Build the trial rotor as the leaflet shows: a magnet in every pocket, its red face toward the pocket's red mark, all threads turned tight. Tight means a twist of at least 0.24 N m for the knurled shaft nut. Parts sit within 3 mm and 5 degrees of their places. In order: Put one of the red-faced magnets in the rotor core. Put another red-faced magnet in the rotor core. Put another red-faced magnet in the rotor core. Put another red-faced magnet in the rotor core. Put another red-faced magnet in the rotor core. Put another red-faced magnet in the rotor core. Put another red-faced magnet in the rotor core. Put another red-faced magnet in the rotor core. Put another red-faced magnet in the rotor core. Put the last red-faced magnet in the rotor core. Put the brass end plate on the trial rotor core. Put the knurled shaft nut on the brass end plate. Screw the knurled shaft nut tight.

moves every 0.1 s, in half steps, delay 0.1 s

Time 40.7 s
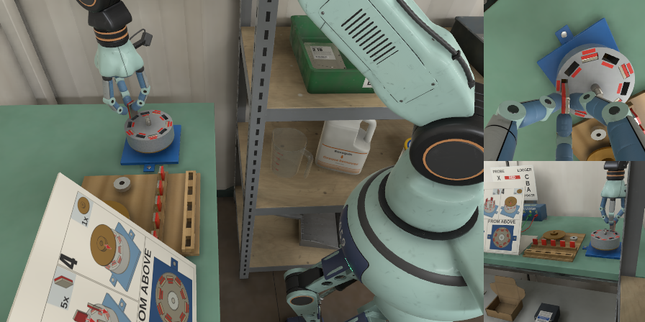C546 R443618408501600499553498415011t500490646i509507647m483510646e516525375

R500500500500502500500
R501504502503504497500
R499508503505506496500
R498508501
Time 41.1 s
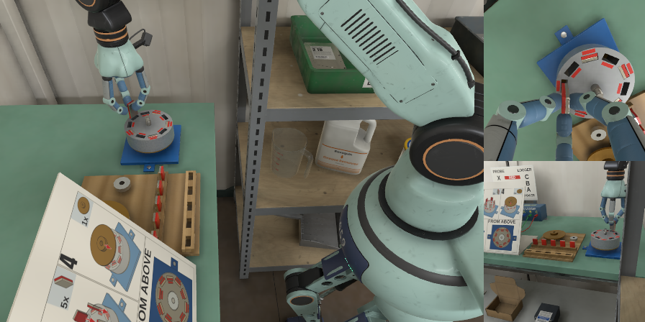C546 R443619408502600500552499415011t500490646i509507647m483510646e515525375

R500506500
R502506499
R500506500
R500506500
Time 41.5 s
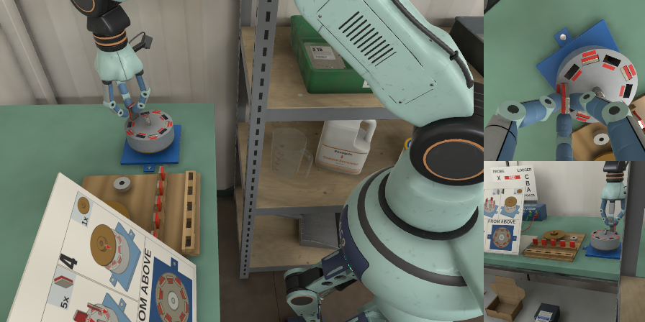C546 R443620408503600501551499414011t500490646i509507647m483510646e515526375

R500508500
R500510500
R500510500
R500508500
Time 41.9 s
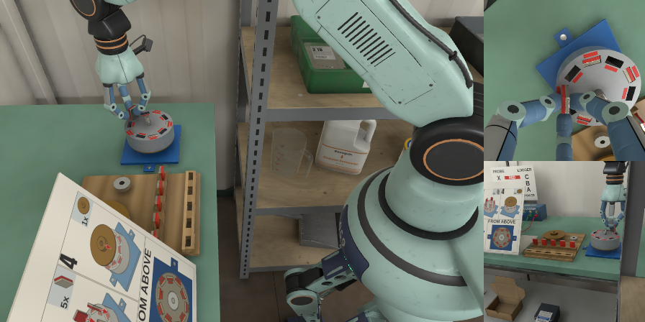C546 R443622408503600501551499414011t500490646i509507647m483510646e514527375

R500508500
R500510500
R500508500
R500504500
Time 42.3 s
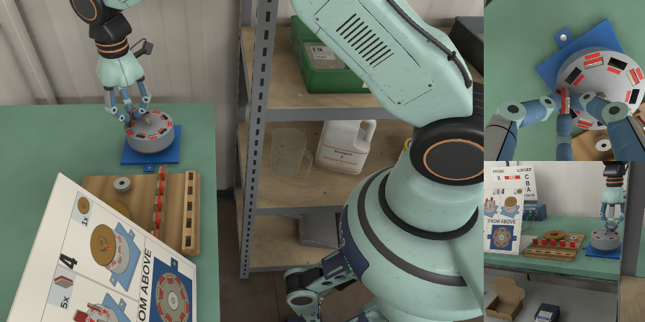C546 R443624408503600501551499414011t500490646i509507647m483510646e514527375

hold
hold
Rt500500501i500498500
Rt500500501i500499500
Rt500499500i501500500m499501500
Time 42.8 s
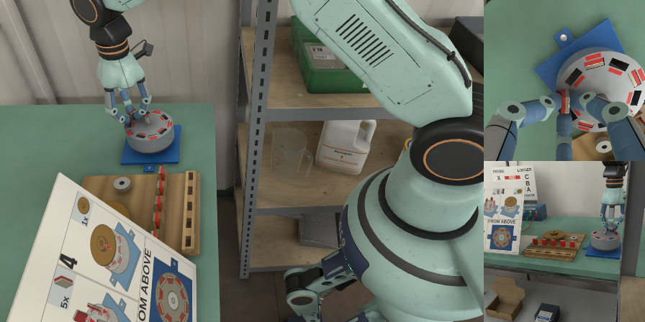C546 R443625408503600501551499414012t500490647i509507647m483510646e514528375

R500496500t500498499i502501499m497502500
R502486499t500496499i504502499m495503500
R503476497500504500500t500492499i507503499m498501500
R512468481500518500500t500494500i505502500m502499500
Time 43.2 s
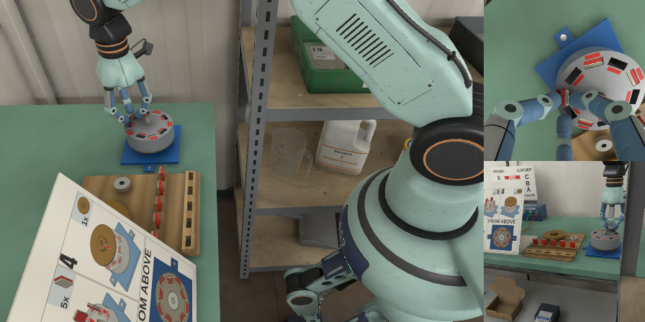C546 R443623408503600501551499414017t500487647i512508647m481511646e514527375

R523468464500538500500m504498500
R529478456502564499500i501500500
R529492456503582501500
R527500458503592501500
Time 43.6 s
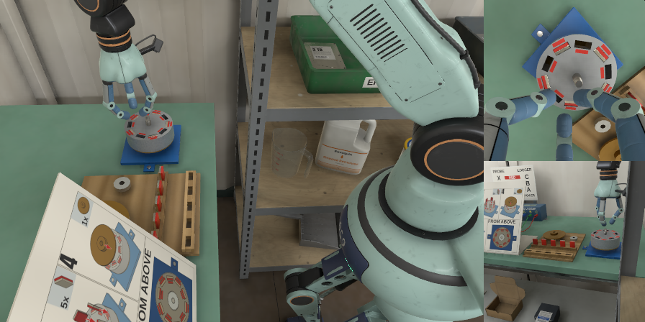C546 R447617402503600501524500403023t500481647i517510647m483510646e519520371

R527502458503594501500
R527502456500594500500
R527502458500592500500
R527502458500594500500
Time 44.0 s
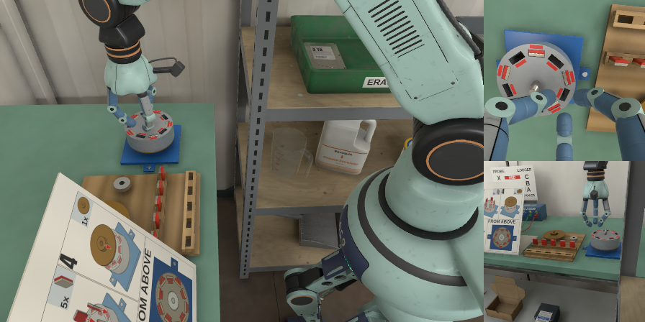C546 R453618392502600501457501410023t500481647i517510647m483510646e524514366

R527502458501594502500
R525506459501594502500
R525512459500594500500
R525518463500592500500
